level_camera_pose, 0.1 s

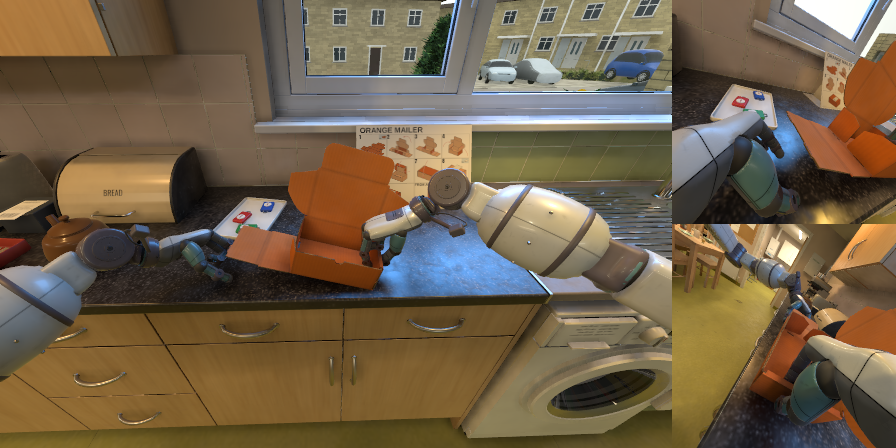R 96 450 490, -16 99 1, -98 -16 7, 0, tips 21 44 153, 25 67 152, 9 57 75. L -267 461 494, 75 65 -8, -8 -3 -100, 38, tips 21 -18 153, 21 -98 155, 9 -55 93. Base. Head 0 34. Camera 490, 0 56 83, 100 0 0
R524612373484599501402484507000t500500500i500500500m500500500 L433615373575565492492497400038t500500500i500500500m500500500 B500500500 E500500

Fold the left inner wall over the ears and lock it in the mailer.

R523614373489599500401489507000t503527489i504482491m500499504 L435614374576565492492497400038 E499500
